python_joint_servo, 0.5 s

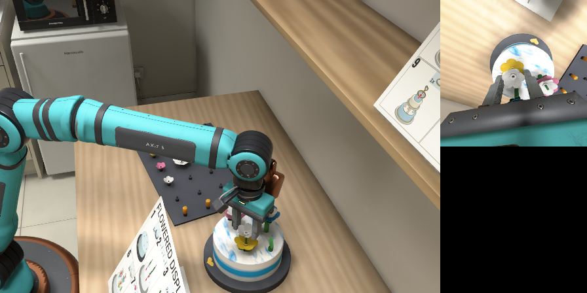R joints 16 17 78 0 85 -65, 800 -214 165, 0 0 -100, -75 66 0, 41. Camera 670 -948 982, 7 79 -61, 100 -8 1
arm.servo_j([0.284, 0.292, 1.367, 0.006, 1.475, -1.138])
arm.gripper.move(0.041)

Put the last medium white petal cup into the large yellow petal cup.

arm.servo_j([0.285, 0.294, 1.409, 0.006, 1.432, -1.140])
arm.gripper.move(0.040)
